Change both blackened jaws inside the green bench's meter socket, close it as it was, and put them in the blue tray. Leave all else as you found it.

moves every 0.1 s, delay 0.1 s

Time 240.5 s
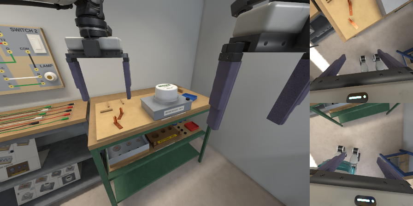C527 R545535293500600500599500512128e607489255 L460538330500600500599500512128e428488265 E493526

hold
R500498500 L500498500
R500493500e500493500 L500493500e500493500
R500486500e500485500 L500486500e499485500
R500480500e500480500 L500480500e500480500
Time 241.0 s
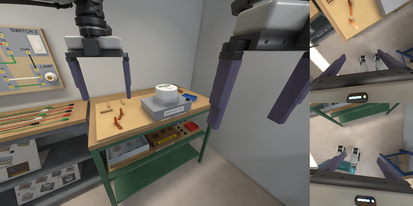C527 R545534293500600500599500512128e606489255 L460537330500600500599500512128e428488265 E493526

R500475500e499478500 L500475500e502479500
R500475500e499478500 L500475500e502479500
R500477500e499479499 L500477500e501479500
R500480500e500480500 L500481500e500480500
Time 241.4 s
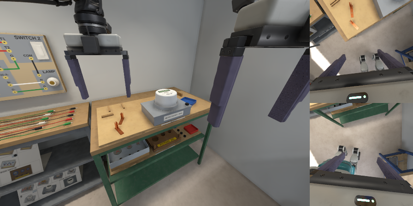C527 R545533293500600500599500512128e606488255 L460536330500600500599500512128e429488265 E493526

R500481500e500480500 L500481500e499480500
R500480500e500480500 L500479500e500480500
R500480500e500480500 L500480500e500480500
R500481500e500480500 L500482500e500480500
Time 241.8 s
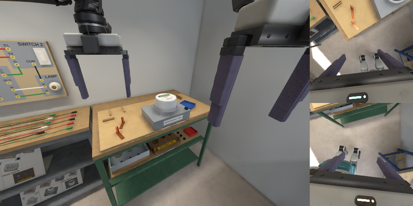C527 R545533293500600500599500512128e606489255 L460536330500600500599500512128e429489265 E493526

R500481500e500480500 L500481500e500480500
R500481500e500480500 L500480500e500480500
R500481500e501480500 L500481500e499480500
R500485500e502481501 L500485500e497480500
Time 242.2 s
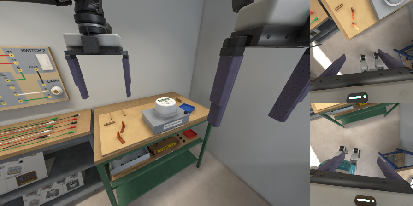C527 R545533293500600500599500512128e606488255 L460536330500600500599500512128e428488265 E493526

R500492500e502488501 L500492500e497486500
hold
hold
hold
